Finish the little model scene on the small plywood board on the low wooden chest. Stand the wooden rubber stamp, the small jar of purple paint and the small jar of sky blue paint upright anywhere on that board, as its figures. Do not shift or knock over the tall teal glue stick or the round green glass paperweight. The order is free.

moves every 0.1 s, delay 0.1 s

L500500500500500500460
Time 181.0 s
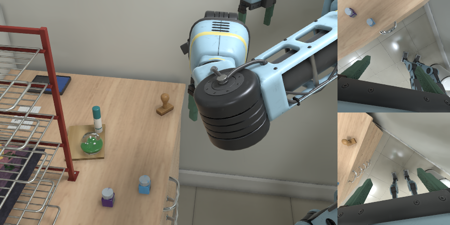C537 R571639541501600500579500562110e647594552 L532646446500600500579500561110e528587369

R499502495 L495497499501499501460
R496504488 L486492497503496502460
R495505485 L483490495503495502470
R495504486 L485491497503495503500
R496504487 L488492499503496503500
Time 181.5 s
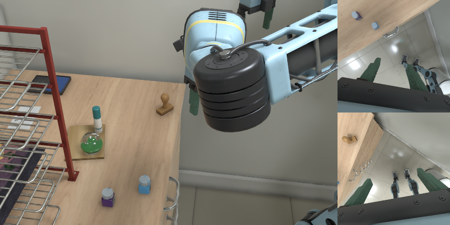C537 R569641535501600500579500562110e644595550 L525643445496600505575500567062e526571367

R496504488 L489492499503496502500e493426516
R496503488 L488492498503496502500e499448513
R496504487 L487493497503496502500e503469506
R494503485 L486491496503495503500
R493511475 L479489494505491505500
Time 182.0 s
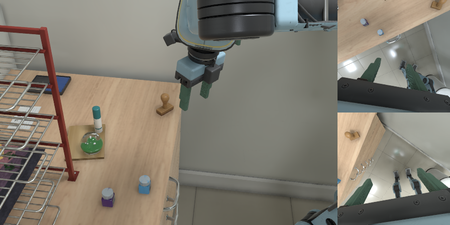C537 R567644527501600500579500562110e642596546 L518638443490599510568500573062e525545372

R488509466 L470481494507488508500
R487512460 L467480492507486509500
R487513459e483509476 L468481492507486510500
R487512462e484509475 L468481492506486510500
R489510467 L469481492506486510500
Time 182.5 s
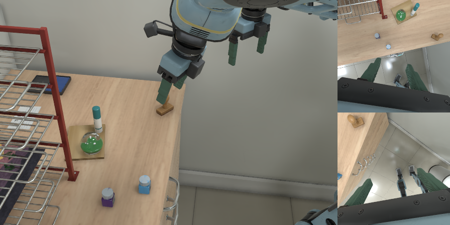C537 R560650506501600500579500562110e633600534 L500627438469594516546500589062e532532369

R492506476 L468480492506486511500
R496505485 L468480491505486511500
R498502494 L466479490504486511500
L464478489503486511500
R500500500 L464477489502487511500
